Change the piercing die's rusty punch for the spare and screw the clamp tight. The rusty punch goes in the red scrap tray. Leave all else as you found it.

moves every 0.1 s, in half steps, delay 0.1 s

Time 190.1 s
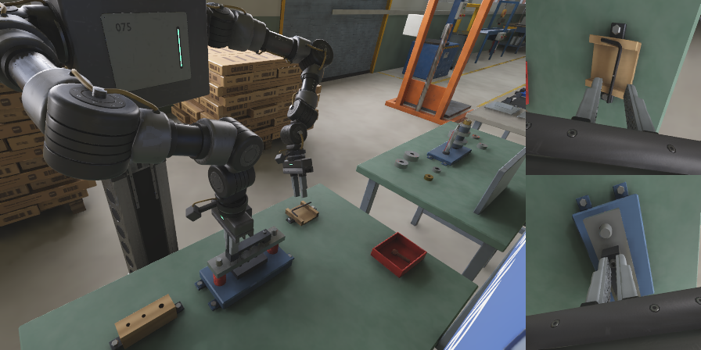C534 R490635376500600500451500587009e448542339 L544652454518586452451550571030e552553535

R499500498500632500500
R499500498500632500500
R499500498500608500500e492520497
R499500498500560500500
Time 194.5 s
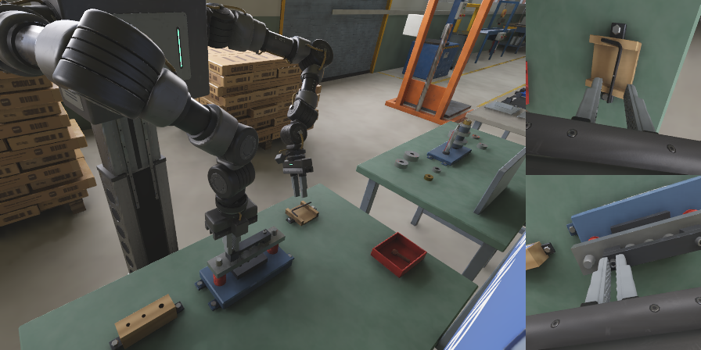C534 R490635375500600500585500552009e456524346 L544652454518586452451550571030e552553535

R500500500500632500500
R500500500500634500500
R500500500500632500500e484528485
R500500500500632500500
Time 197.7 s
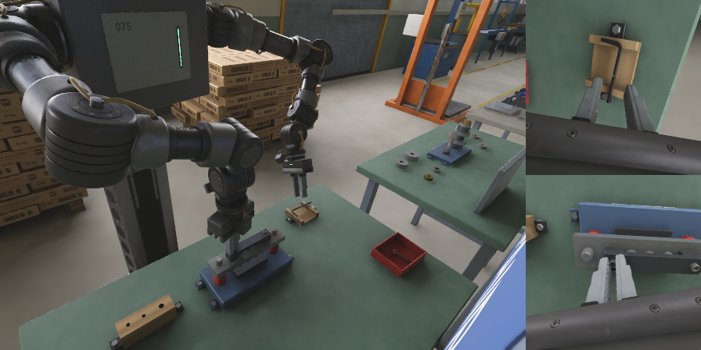C534 R490635376500600500552500586008e448544339 L544652454518586452451550571030e552553535

R500500500500364500500e514466507
R501498502500360500500
R501498502500362500500
R500500500500362500500
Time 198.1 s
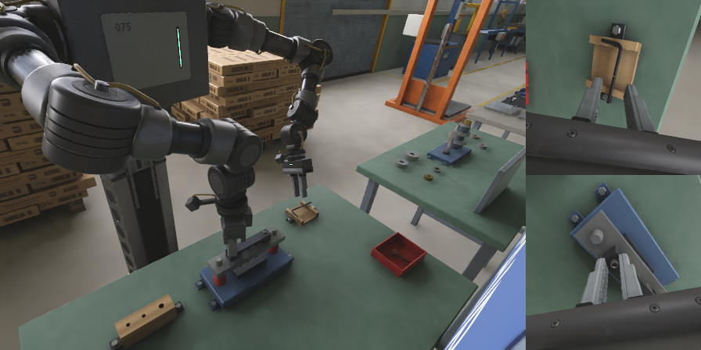C534 R490636375500600500468500595016e450539340 L544652454518586452451550571030e552553535

R500500500500364500500e511468509
R497500500500362500500
R500498500500362500500e514460517
R500500500500364500500
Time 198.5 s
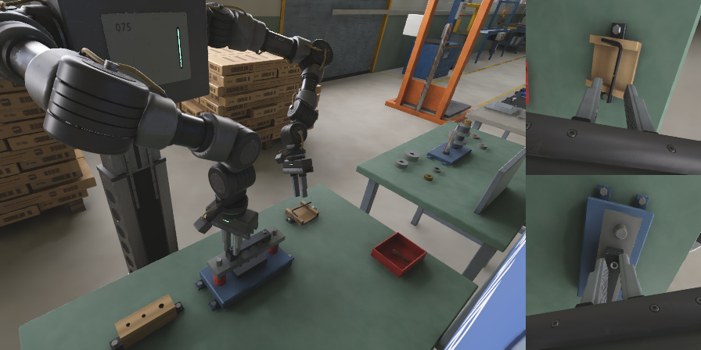C534 R490635375500600500406500533016e452533342 L544652454518586452451550571030e552553535

R500500500500362500500
R498500501500362500500
R500498500502362499500e505480506
R500500500502364499500e503488503
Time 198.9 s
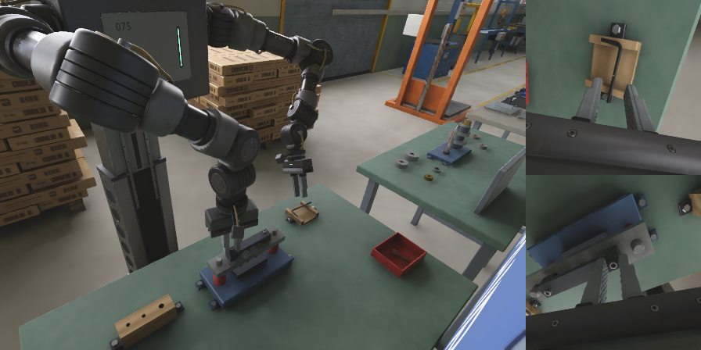C534 R490636375499600500415499447016e454527345 L544652454518586452451550571030e552553535

R500500500502362499500e500496500
R500500500500362500500e501502502
R500500500499362498500e501498502
R500500500499364498500e500502500
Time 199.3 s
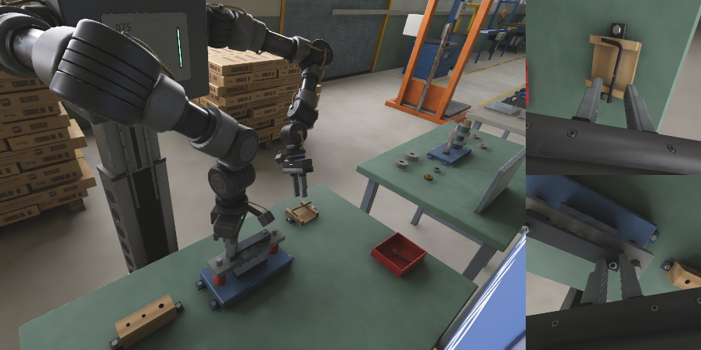C534 R490635375500600500489500401016e455525345 L544652454518586452451550571030e552553535

R499500498500364500500e500500500
R500500500500362500500e500502500
R499500498500372500500e499502498
R500500500500412500500
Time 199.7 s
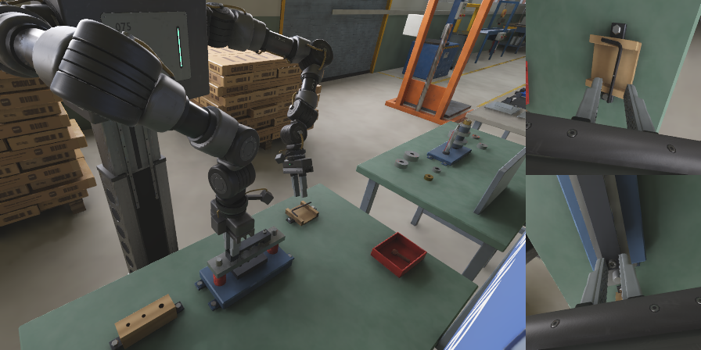C534 R490636375500600500571500429016e455525345 L544652454518586452451550571030e552553535

hold
hold
hold
R500498500500550500484
